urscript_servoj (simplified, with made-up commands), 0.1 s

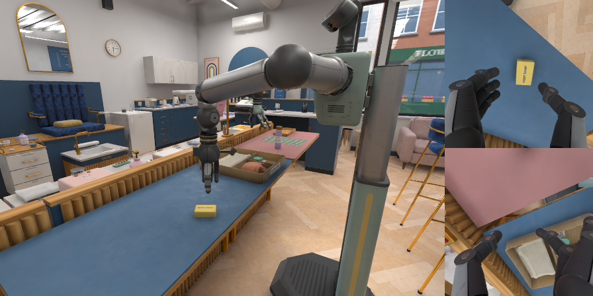R joints 115 43 -124 101 -70 15 -12, 540 -272 186, 1 1 -100, -93 38 0, 59, tips 0 -39 145, 23 102 129, 0 37 146, -23 103 129. L joints 116 85 -127 106 -80 -2 49, 396 519 114, -1 2 -100, -48 88 2, 67, tips 0 44 145, 23 -41 147, 0 -41 146, -23 -41 147. Torso joints 819. Base. Camera 0 1100 437, 49 -83 -27, -86 -51 0
right: servoj([2.0148, 0.7461, -2.1574, 1.7680, -1.2288, 0.2582, -0.2120])
right: rq_move(136)
right: set_thumb([0.000, -0.039, 0.145])
right: set_index([0.023, 0.102, 0.129])
right: set_middle([0.000, 0.037, 0.146])
right: set_ring([-0.023, 0.103, 0.129])
left: servoj([2.0294, 1.4831, -2.2195, 1.8494, -1.3904, -0.0342, 0.8528])
left: rq_move(120)
left: set_thumb([0.000, 0.044, 0.145])
left: set_index([0.023, -0.041, 0.147])
left: set_middle([0.000, -0.041, 0.146])
left: set_ring([-0.023, -0.041, 0.147])
set_torso([0.819])
set_base([0.000, 0.000, 0.0000])

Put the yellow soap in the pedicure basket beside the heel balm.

right: rq_move(134)
right: set_thumb([0.000, -0.040, 0.145])
right: set_index([0.023, 0.103, 0.129])
right: set_middle([0.000, 0.038, 0.146])
right: set_ring([-0.023, 0.102, 0.129])
left: servoj([2.0005, 1.4972, -2.2243, 1.7954, -1.3582, -0.0474, 0.7852])
left: set_index([0.023, -0.042, 0.146])
left: set_ring([-0.023, -0.042, 0.147])
set_base([0.000, 0.000, -0.0003])
